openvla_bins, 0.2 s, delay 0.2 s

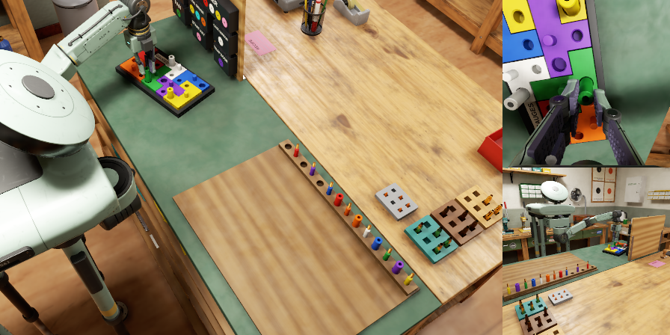R -341 -325 1575, -4 59 81, -79 48 -39, 18. Base. Camera 2079, 4 -59 -81

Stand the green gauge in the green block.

128 131 132 128 128 128 22 128 128 128
